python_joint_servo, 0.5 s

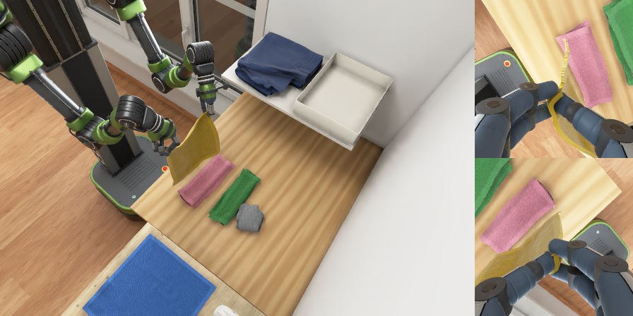R joints -15 27 117 24 -108 156, 555 -55 330, 3 0 -100, -61 -80 -1, 0, tips 0 -4 144, 12 4 147, -12 1 145. L joints -1 21 126 20 -108 165, 538 176 318, 1 -3 -100, 87 -49 2, 0, tips 0 6 146, 12 -5 146, -12 -6 147. Torso joints 672. Base. Camera 1077 -370 1241, -30 43 -85, 77 64 5
right.servo_j([-0.255, 0.473, 2.042, 0.420, -1.878, 2.729])
right.gripper.move(0.000)
right.move_thumb(0.000, -0.004, 0.144)
right.move_index(0.012, 0.004, 0.147)
right.move_middle(-0.012, 0.001, 0.145)
left.servo_j([-0.009, 0.362, 2.192, 0.357, -1.881, 2.873])
left.gripper.move(0.000)
left.move_thumb(0.000, 0.006, 0.146)
left.move_index(0.012, -0.005, 0.146)
left.move_middle(-0.012, -0.006, 0.147)
torso.move(0.672)
base.move(0.000, 0.000, 0.000)

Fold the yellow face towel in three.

right.servo_j([-0.258, 0.472, 2.020, 0.394, -1.869, 2.752])
right.move_thumb(0.000, 0.023, 0.126)
right.move_index(0.012, -0.022, 0.132)
right.move_middle(-0.012, -0.019, 0.133)
left.servo_j([-0.027, 0.366, 2.199, 0.304, -1.876, 2.871])
left.move_thumb(0.000, -0.026, 0.125)
left.move_index(0.012, 0.019, 0.132)
left.move_middle(-0.012, 0.019, 0.132)
